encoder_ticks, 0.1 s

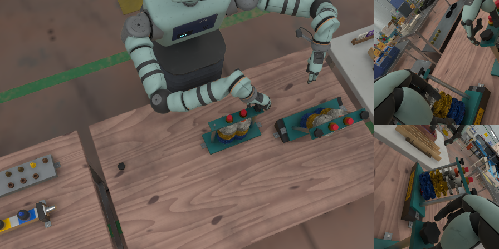R joints 93 24 -43 86 98 -99 44, 545 94 208, 0 0 -100, 51 86 0, 35, tips 13 6 104, 13 71 105, 5 36 62. L joints 63 75 -7 108 122 -115 55, 522 299 272, 0 0 -100, -91 43 0, 21, tips 13 -16 104, 13 -63 105, 6 -36 62. Torso joints 153. Base. Camera 1036 -366 1525, -37 13 -92, 37 93 -1
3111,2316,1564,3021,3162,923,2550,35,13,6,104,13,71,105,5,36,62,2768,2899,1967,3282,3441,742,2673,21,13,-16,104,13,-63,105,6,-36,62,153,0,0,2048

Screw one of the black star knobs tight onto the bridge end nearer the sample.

3107,2287,1609,2930,3284,905,2277,18,13,17,104,13,59,105,5,36,61,2767,2899,1968,3282,3441,742,2673,22,12,-16,104,14,-64,106,6,-37,62,153,0,0,2048
